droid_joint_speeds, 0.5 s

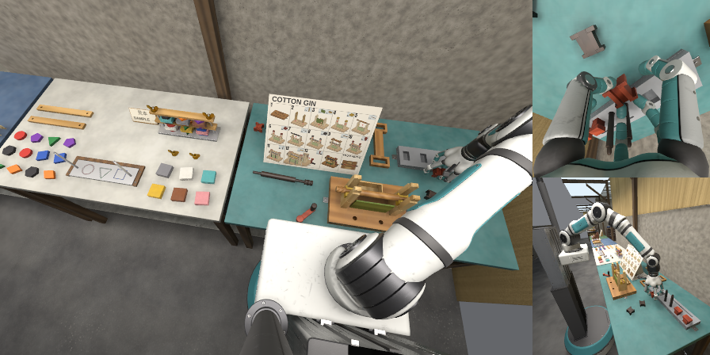R joints 43 61 76 4 40 -39, 542 -435 883, 7 -1 -100, 99 -11 7, 38, tips 0 -26 147, 50 -17 147, 16 23 147, -16 23 147, -50 -16 147. Torso joints 798. Base. Camera 4 194 1723, 43 7 -90, 16 -99 0

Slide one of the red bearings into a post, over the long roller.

[0.09, -0.55, 0.59, 0.03, 0.00, -0.90, 0.85, 0.000, 0.000, 0.000, 0.000, 0.000, 0.000, 0.000, 0.000, 0.000, 0.000, 0.000, 0.000, 0.000, 0.000, 0.000, 0.000, 0.000, 0.000, 0.000]
